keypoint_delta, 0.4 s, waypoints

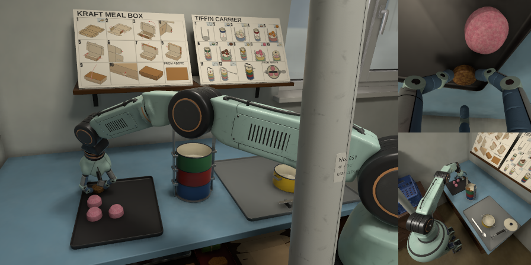R -331 515 798, -17 93 33, -98 -18 1, 64, tips 0 -28 147, 24 13 147, -56 32 147. Base. Camera 545, 1 37 93, 100 -3 0

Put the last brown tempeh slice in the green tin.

R510450500485497500515503500t500505498i495494498m500500500 B500500500
